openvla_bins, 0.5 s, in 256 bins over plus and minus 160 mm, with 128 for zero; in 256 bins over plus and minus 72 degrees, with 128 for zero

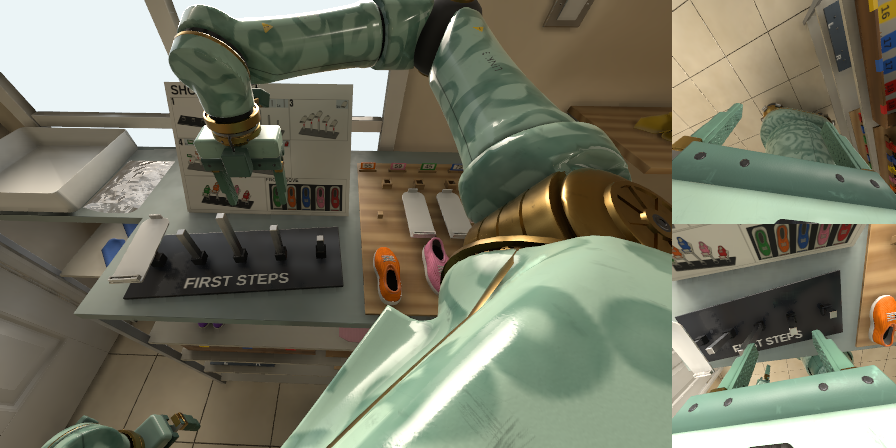R -137 -48 437, -1 65 76, 100 -2 3, 76. L -322 435 468, 0 65 76, 65 -58 50, 110. Base. Head -50 49. Camera 1298, 0 -65 -76

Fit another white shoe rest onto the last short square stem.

225 132 145 128 129 129 176 128 128 128 128 128 128 255 128 128 128 128 128
